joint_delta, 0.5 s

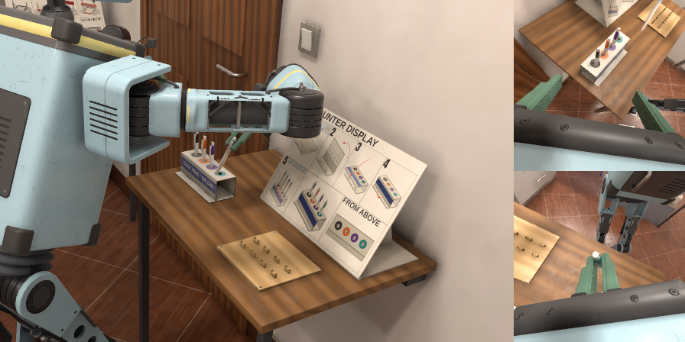R joints 112 56 -97 94 -47 109 30, 369 -291 201, -73 26 -64, -4 91 42, 9. L joints 75 28 -44 107 83 -80 -26, 483 30 210, 4 -70 -71, -100 -5 -1, 110. Torso joints 443. Base. Camera -890 -1028 849, 79 42 -44, 50 -86 8

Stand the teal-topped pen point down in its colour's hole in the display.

R527379452370567461831491 L498500499499500501499500 T501 B500500500
